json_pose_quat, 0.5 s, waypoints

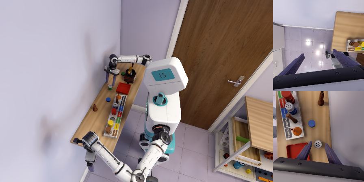R 478 -377 93, 10 21 -97, 91 -42 0, 58. L 441 370 234, 0 0 -100, 0 -100 0, 128. Base. Camera 258 752 1335, -2 -65 -76, -99 -7 9
{"right": {"position": [0.478, -0.377, 0.093], "rotation": [0.064, -0.835, -0.537, -0.100], "gripper": 0.058}, "left": {"position": [0.441, 0.370, 0.234], "rotation": [0.001, 1.000, 0.001, 0.000], "gripper": 0.128}, "base": [0.000, 0.000, 0.000]}

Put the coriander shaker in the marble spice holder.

{"right": {"position": [0.478, -0.375, 0.070], "rotation": [0.063, -0.836, -0.536, -0.100]}}
